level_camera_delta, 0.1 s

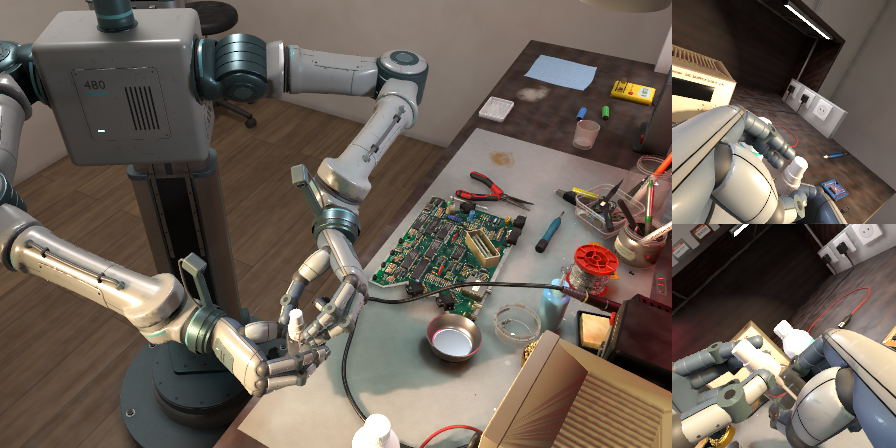R -22 592 449, 97 13 22, 22 1 -97, 2, tips 13 37 120, 22 56 121, 5 51 121, -8 29 63, -18 31 57. L -42 543 450, -60 39 -70, -72 13 69, 33, tips 15 -24 121, 24 -72 123, 6 -72 123, -9 -32 78, -18 -32 70. Camera 694, 0 65 76, 100 0 0

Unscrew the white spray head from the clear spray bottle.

R500499501500494501498t502517493i499490497m500495498r500500500l501500501 L500500500501505499501t500501500m500500500r500500500l500500500
